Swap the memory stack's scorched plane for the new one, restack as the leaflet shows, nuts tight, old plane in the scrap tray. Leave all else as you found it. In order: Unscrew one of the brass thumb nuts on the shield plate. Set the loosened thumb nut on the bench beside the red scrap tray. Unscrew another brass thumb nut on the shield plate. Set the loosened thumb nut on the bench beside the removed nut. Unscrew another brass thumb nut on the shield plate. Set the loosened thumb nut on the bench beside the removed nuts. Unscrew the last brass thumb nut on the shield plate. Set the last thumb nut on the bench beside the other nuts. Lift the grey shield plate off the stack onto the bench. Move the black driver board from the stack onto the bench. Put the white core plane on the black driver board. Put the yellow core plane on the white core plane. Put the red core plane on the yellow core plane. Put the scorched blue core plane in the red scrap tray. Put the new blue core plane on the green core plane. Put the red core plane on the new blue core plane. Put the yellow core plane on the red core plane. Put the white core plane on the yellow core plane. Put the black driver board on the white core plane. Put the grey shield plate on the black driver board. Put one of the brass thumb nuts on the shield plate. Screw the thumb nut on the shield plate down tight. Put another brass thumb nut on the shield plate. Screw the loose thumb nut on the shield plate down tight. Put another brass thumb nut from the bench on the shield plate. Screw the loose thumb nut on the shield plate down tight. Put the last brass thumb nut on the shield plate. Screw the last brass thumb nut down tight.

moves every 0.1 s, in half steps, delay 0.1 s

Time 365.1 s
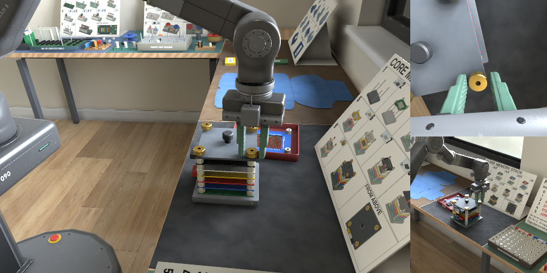C530 R517592394500600500600500493031e442484419

R498498500500382500500
R498498500500382500500
R498498500500384500500
R498498500500384500500
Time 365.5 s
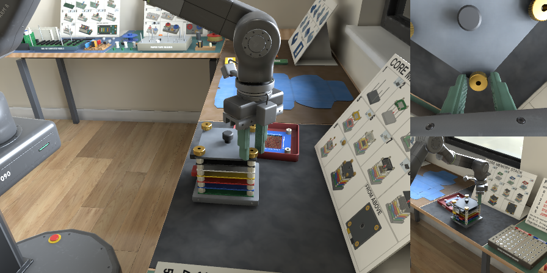C530 R517592394500600500576500565031e442484419

R498498500500382500500
R498498498500382500500
R498498498500382500500
R498498500500382500500
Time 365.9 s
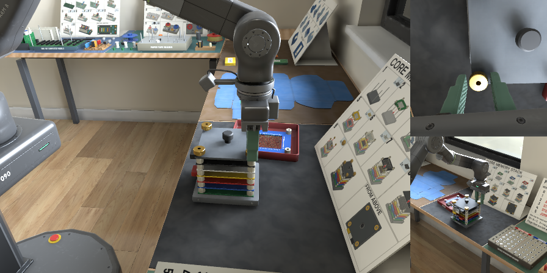C530 R517592394500600500497500600031e442484419

R498498500500382500500
R498500500500382500500
R498500500500384500500
R500498500500384500500
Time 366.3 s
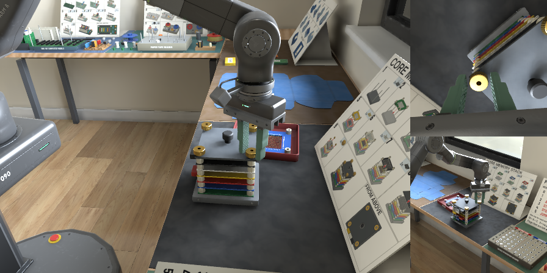C530 R517592394500600500414500551031e442485419

R500498500500382500500
R498498498500382500500
R498498498500382500500
R498498500500382500500
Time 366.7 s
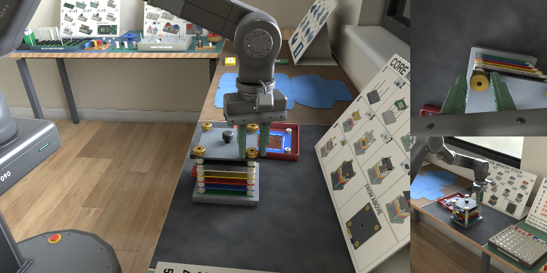C530 R517592394500600500403500476031e442485419

R498498500502382500500
R498498500502390500486
R498498498500430498500
R498498500500480498500
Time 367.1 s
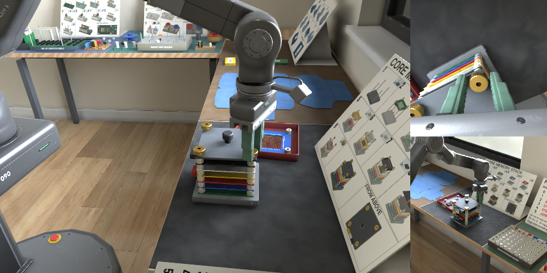C530 R517592394500600500461500408031e442485419

R498498500500544500500
R498498500500594500500
R498498500500614500500
R498498500500618500500
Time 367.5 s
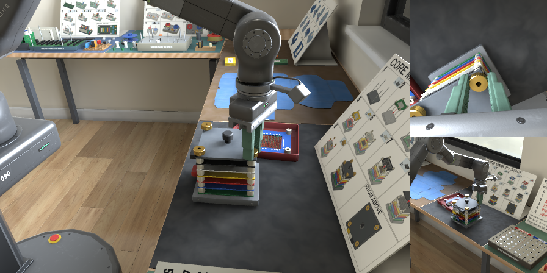C530 R517592394500600500427500431024e442485419

R498498500500620500490
R498498500500620500500
R498498500500618500500
R500498500500618500500
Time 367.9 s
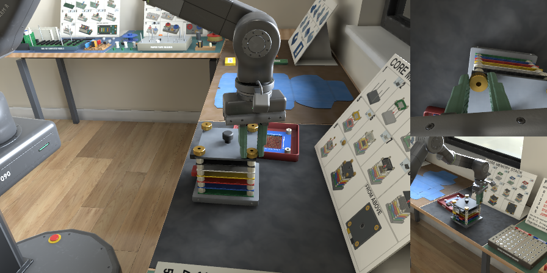C530 R517592394500600500401500514024e442484419

R500498500500618500500
R500498500500618500500
R500498500500618500500
R500498500500618500500
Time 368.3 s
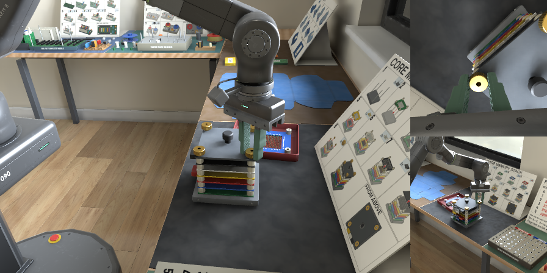C530 R517592394500600500449500586023e442484419

R500498500500620500500
R500498500500620500500
R502498500500618500500
R502498500500618500500
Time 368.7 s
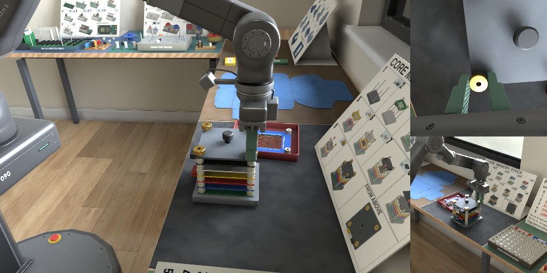C530 R517592394500600500536500593023e442485419

R500498500500620498500
R498498500500622500500
R498498500500620500500
R500498500500620500500
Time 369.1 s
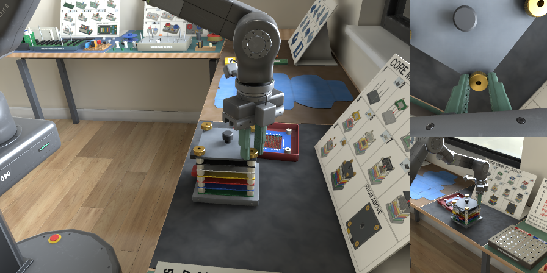C530 R517592394500600500591500541024e442485419

R498498500500622500500
R500498500500622500500
R500498500500620500500
R500498500498622500500
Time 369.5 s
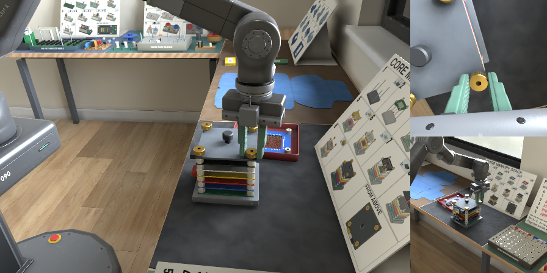C530 R517592394500600500589501455024e442485418

R500498498498620500500
R498500498500612498500
R498500498500572498500
R498498500500526500500
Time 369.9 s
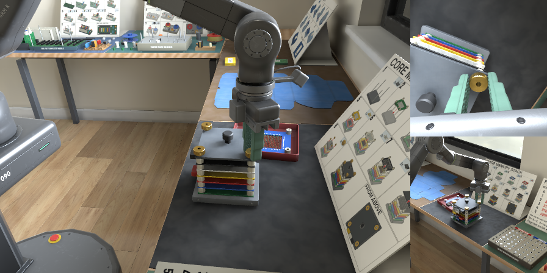C530 R517592394500600500522500402024e442485419

hold
hold
R498498500500502500512
hold
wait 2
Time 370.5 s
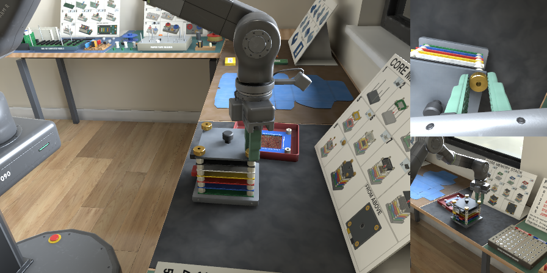C530 R517592394500600500512500401023e442485419

hold
hold
hold
hold
R498480498500500500540
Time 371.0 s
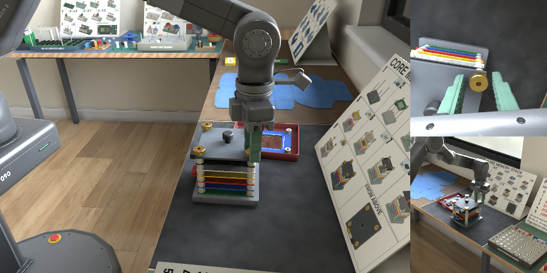C530 R517592394500600500511500401035e442485419

R496456501500496500540
R481432508500474500540
R464418517500446500535
R446414526500418500500
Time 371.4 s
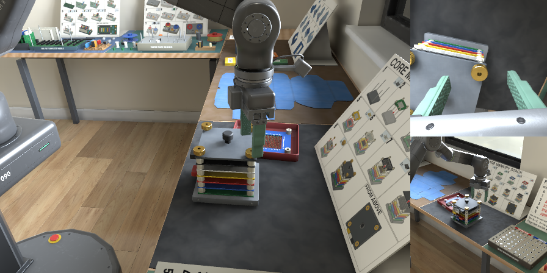C530 R516584394500600500519500402075e438480419

R437420532500398500500
R431422535500390500500
R431422533500388500500
R433424533500388502500
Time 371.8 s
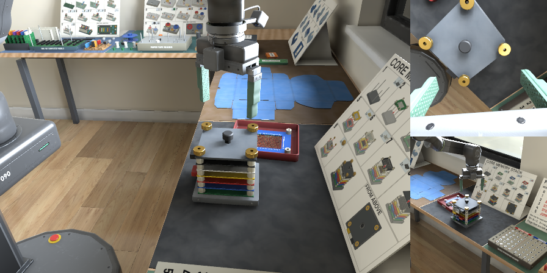C530 R503566401500600500579499439110e423465423

R435432532500388502500
R440450529500390502500
R447468524500390502500
R457494520500388500500
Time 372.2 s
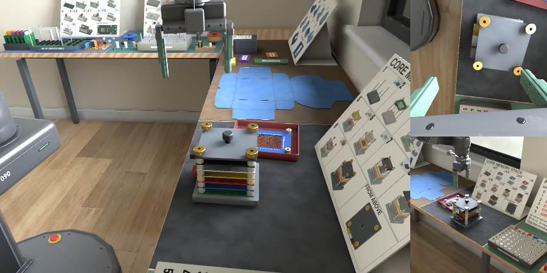C530 R488551409500600500596500529110e404453427

R464516517500388500500
R475540511500392502500
R485554507500400502500
R491550504500426500500
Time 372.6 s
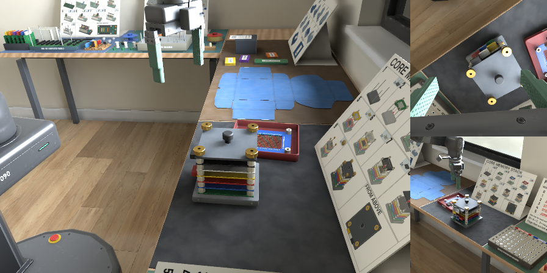C530 R482557412500600500543500590110e403453428

R494534501500454500500
R496516501500478500500
hold
hold
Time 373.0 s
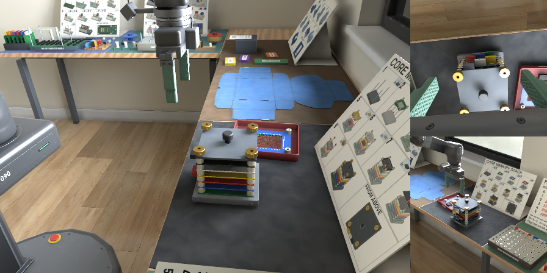C530 R481563413500600500514500599110e405454429

hold
R514506501500496500460
R534518506500492500460
R561534513500488500460
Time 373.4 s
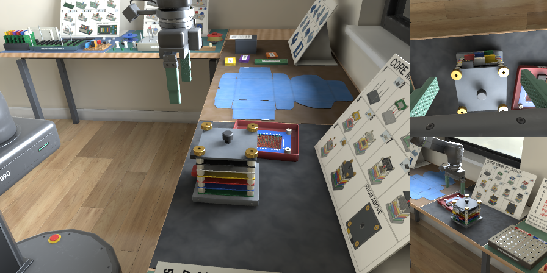C530 R485565413500600500511500599110e409456429

R583544519500482500500
R593550522502480500460
R595552521502480498463
R595552521500480498500
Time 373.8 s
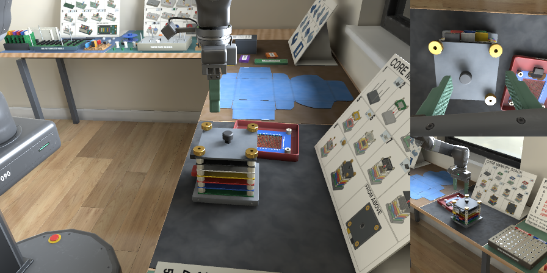C530 R502574417499600500499500600069e423465430

R589548520500480498500
R568536516500484498500
R542522509500490498500
R519508503
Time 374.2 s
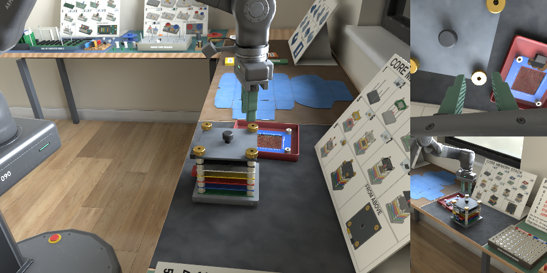C530 R520585421499600500485500599035e440481433

hold
R498498500
hold
R498500498
R498514498
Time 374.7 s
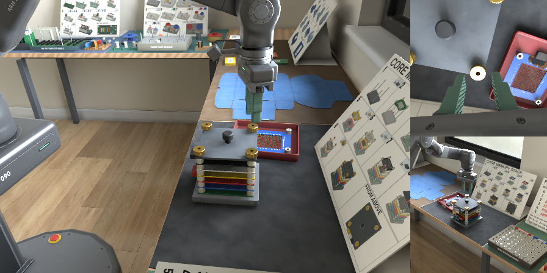C530 R521585421500600500485500599035e440482433

R498528498
R498532498
R498528498
R498516500
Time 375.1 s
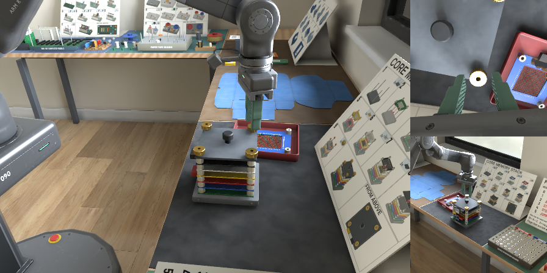C530 R521591421500600500485500599035e442484433

R498504500
hold
R498498498502500500493
hold
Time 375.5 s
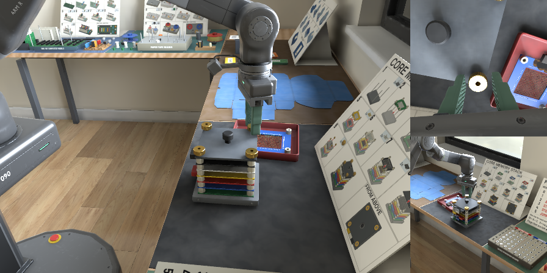C530 R521592421500600500485500599035e443485433

hold
hold
R498498500500500500493
hold
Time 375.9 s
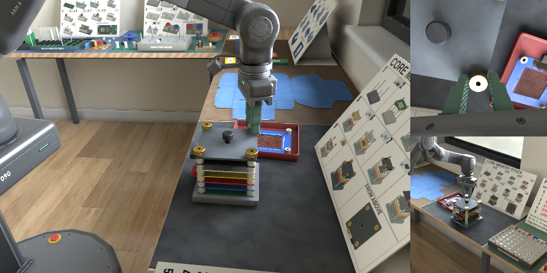C530 R521592421500600500485500599024e443485433

R498498500500500500493
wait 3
R498498500500550500500
R498498500500600500500
R498498500500618500500
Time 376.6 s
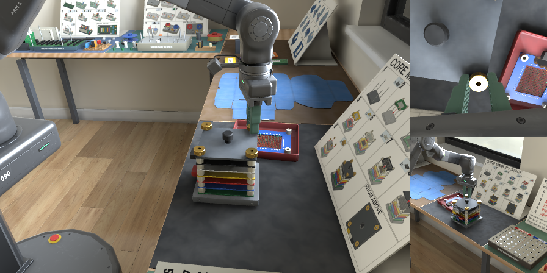C530 R521592421500600500510500599024e443485433

R498498500500620500504
R498498500500620500500
R498498498500610500500
R498498498500570500500
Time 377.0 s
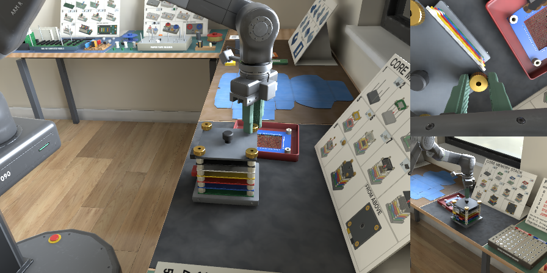C530 R521592421500600500583500555025e443485433

R498498498500526500500
hold
hold
hold
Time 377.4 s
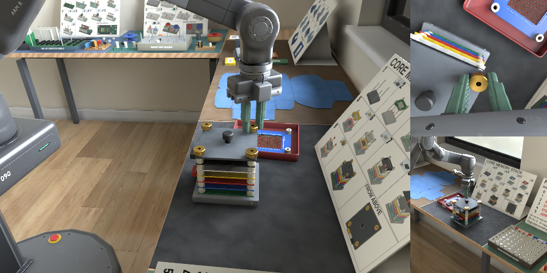C530 R521592421500600500593500537024e443485433

hold
hold
hold
hold
R497498496
hold
hold
R497498496500500500511
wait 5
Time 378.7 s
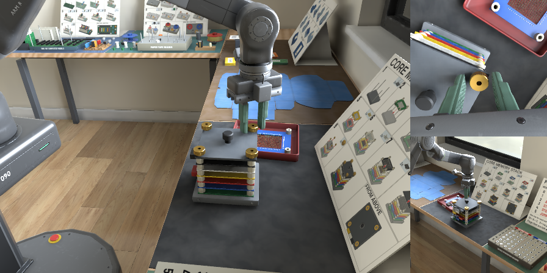C530 R521592420500600500593500537035e443485433

R498498500
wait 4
R498484498500500498540
R496468499500498498540
R487458498500486500540
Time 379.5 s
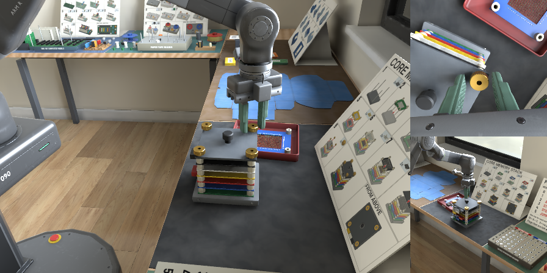C530 R521590420500600500593500537035e441483433

R475454494500468500540
R443448486500450500540
R411444480500436500540
R394442479500430500539
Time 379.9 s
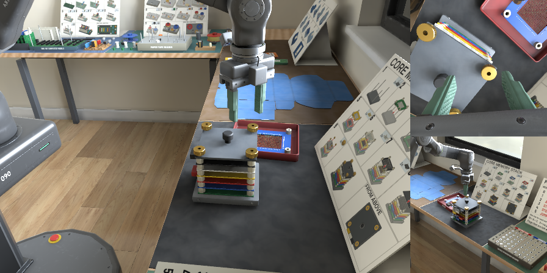C530 R515582419500600500582500557071e435476432

R394442479500428500500
R396444478500428502500
R403448479500434502500
R426460483500450500500
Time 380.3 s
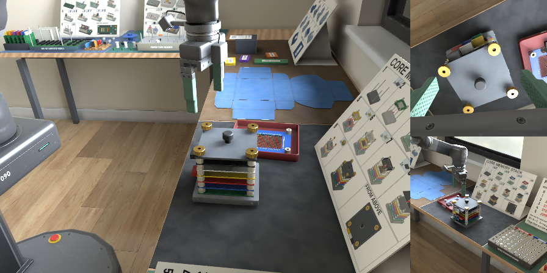C530 R489568414500600500535499594110e411457429

R453474490498468500500
R479488496498484502500
R492496499
hold
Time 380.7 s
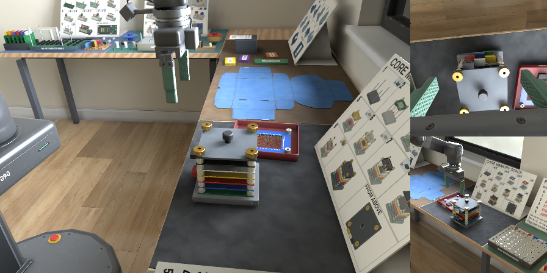C530 R481563413500600500514500599110e405454428

hold
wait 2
R500500500
hold
hold
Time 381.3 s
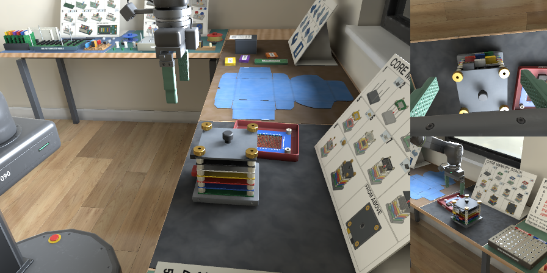C530 R481563413500600500514500599110e405454428

hold
hold
hold
hold
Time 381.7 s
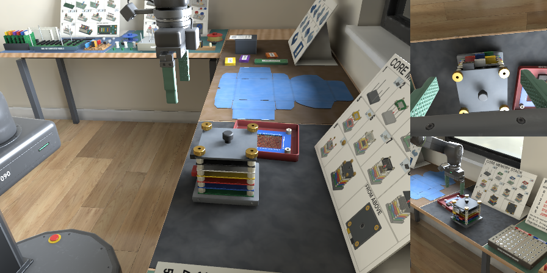C530 R481563413500600500515500599110e405454428

hold
hold
hold
hold
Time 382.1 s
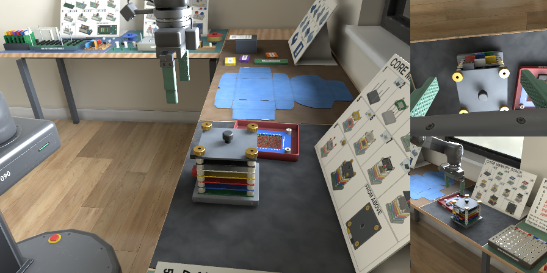C530 R481563413500600500515500599110e405454428

done
